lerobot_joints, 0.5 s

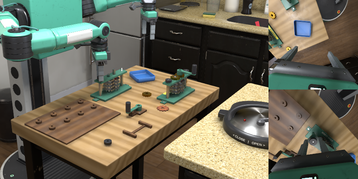R joints 92 31 -92 118 -90 88 -144, 467 -71 103, 0 1 -100, -78 63 0, 39. L joints 109 72 -94 127 -77 97 -69, 436 330 203, 1 -1 -100, -82 58 -2, 110. Torso joints 613. Base. Camera 1488 -1197 699, -55 74 -40, 80 60 1
{"right_j1.pos": 91.6, "right_j2.pos": 31.5, "right_j3.pos": -91.9, "right_j4.pos": 118.3, "right_j5.pos": -89.7, "right_j6.pos": 87.8, "right_j7.pos": -144.1, "right_grip.pos": 36, "left_j1.pos": 108.7, "left_j2.pos": 71.6, "left_j3.pos": -93.7, "left_j4.pos": 126.9, "left_j5.pos": -77.3, "left_j6.pos": 96.7, "left_j7.pos": -69.1, "left_grip.pos": 100, "t1.pos": 613.2, "forward.pos": 0.0, "left.pos": 0.0, "turn_left.pos": 0.0}

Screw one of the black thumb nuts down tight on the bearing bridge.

{"right_j1.pos": 91.7, "right_j2.pos": 31.3, "right_j3.pos": -92.0, "right_j4.pos": 118.5, "right_j5.pos": -90.0, "right_j6.pos": 88.0, "right_j7.pos": -145.7, "right_grip.pos": 18, "left_j1.pos": 108.7, "left_j2.pos": 71.6, "left_j3.pos": -93.6, "left_j4.pos": 126.9, "left_j5.pos": -77.2, "left_j6.pos": 96.8, "left_j7.pos": -69.1, "left_grip.pos": 100, "t1.pos": 613.6, "forward.pos": 0.1, "left.pos": -0.1, "turn_left.pos": 0.0}
